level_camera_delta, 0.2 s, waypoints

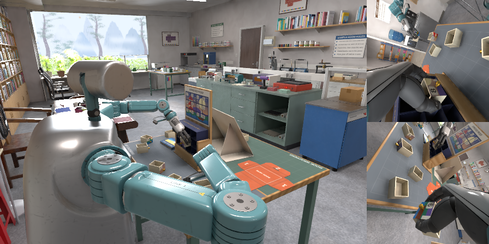R 127 496 704, 34 94 -4, 12 0 99, 48, tips 15 15 124, 21 78 125, 4 78 125. L -6 477 1169, 39 90 20, -47 0 88, 56, tips 15 -10 124, 21 -81 125, 4 -81 125. Base. Camera 628, -1 30 95, 100 3 0

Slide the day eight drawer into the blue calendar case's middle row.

R501500500500500500486t501520497i500488498m500492498 L496500498500501500513t500505500i500492500m500493500 B500500500
